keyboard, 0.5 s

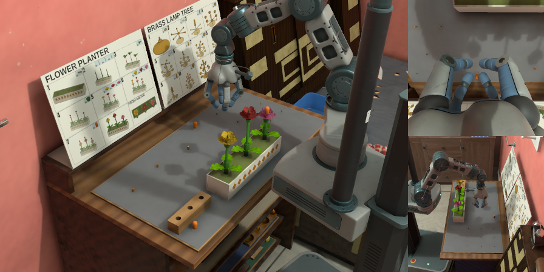R 74 935 1560, 1 100 -1, -99 1 -16, 27, tips 0 -23 157, 23 0 158, 0 23 157, -22 0 157. Camera 1089, 0 57 82, 100 -1 0

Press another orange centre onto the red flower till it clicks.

> a78 f68 w51 x1
